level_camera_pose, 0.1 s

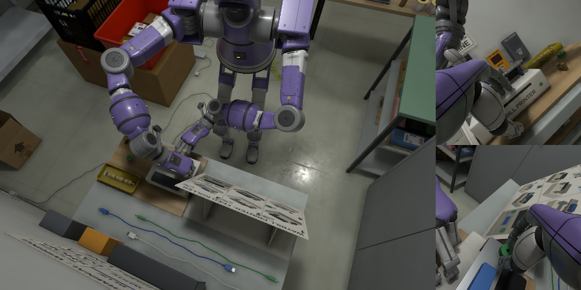R -181 975 388, -1 100 1, 95 1 -30, 11, tips 15 29 124, 15 65 125, 7 45 63, -10 43 56. L -199 1034 496, -36 85 -39, 58 53 62, 60, tips 15 -10 124, 24 -84 125, 6 -85 126, -10 -40 66. Base. Camera 1086, -5 89 45, 100 6 0
R455744347499600501595501470011t500500500i500500500m500500500r500500500 L450758374464585461558553562060t500500500i500500500m500500500r500500500 B500500500

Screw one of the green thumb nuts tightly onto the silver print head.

R455744347500600500579500439000t503511498i502489497 L450759374464585462558552562059m501501500
